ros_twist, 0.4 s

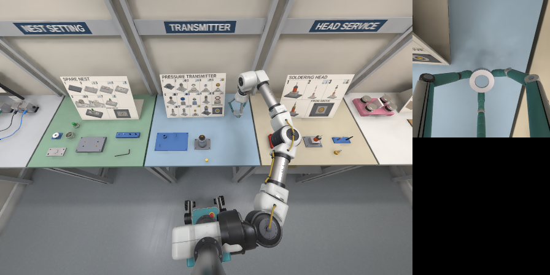R 721 -298 924, 0 0 -100, -52 -85 0, 45, tips 0 -27 198, 26 15 199, -26 15 199. Base. Camera 131 -16 1777, 44 -5 -90, -11 -99 0

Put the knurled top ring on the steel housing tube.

twist: {linear: {x: -0.104, y: 0.149, z: 0.083}, angular: {x: 0.00, y: 0.00, z: 1.91}}
gripper: {position: 0.031}
thumb: {thumb_x: 0.000, thumb_y: 0.000, thumb_z: 0.000}
index: {index_x: 0.000, index_y: 0.000, index_z: 0.000}
middle: {middle_x: 0.002, middle_y: 0.003, middle_z: 0.001}
cmd_vel: {linear: {x: 0.000, y: 0.000}, angular: {z: 0.000}}
